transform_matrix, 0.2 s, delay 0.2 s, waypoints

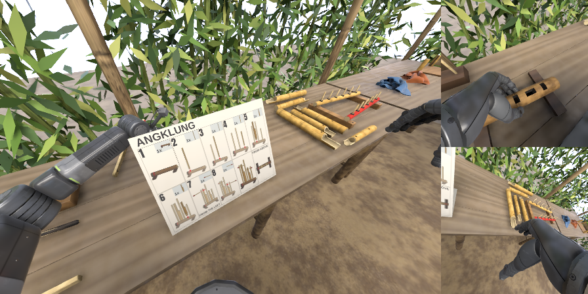R 452 -425 255, 0 0 -100, 100 0 0, 96, tips 15 -12 123, 21 106 124, 4 106 125, -13 107 122, -28 104 102. L 647 218 39, 1 -57 -82, -94 -29 19, 35, tips 16 -22 124, 21 -72 125, 4 -71 125, -13 -67 122, -28 -69 110. Base. Camera 167 5 485, 73 5 -68, 6 -100 -1
right matrix: 0.000 1.000 -0.002 0.452 1.000 0.000 0.002 -0.425 0.002 -0.002 -1.000 0.255; gripper: 0.096; thumb: 0.015 -0.012 0.123; index: 0.021 0.106 0.124; middle: 0.004 0.106 0.125; ring: -0.013 0.107 0.122; little: -0.028 0.104 0.102
left matrix: 0.347 -0.938 0.011 0.647 -0.766 -0.290 -0.574 0.218 0.542 0.191 -0.819 0.039; gripper: 0.035; thumb: 0.016 -0.022 0.124; index: 0.021 -0.072 0.125; middle: 0.004 -0.071 0.125; ring: -0.013 -0.067 0.122; little: -0.028 -0.069 0.110
base: 0.000 0.000 0.000

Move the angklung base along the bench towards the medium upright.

right matrix: 0.000 1.000 -0.001 0.452 1.000 0.000 0.001 -0.425 0.001 -0.001 -1.000 0.255
left matrix: 0.342 -0.940 0.011 0.647 -0.768 -0.286 -0.573 0.218 0.541 0.188 -0.819 0.077; gripper: 0.020; thumb: 0.017 -0.050 0.115; index: 0.021 -0.056 0.122; middle: 0.004 -0.063 0.123; ring: -0.012 -0.062 0.121; little: -0.028 -0.067 0.110
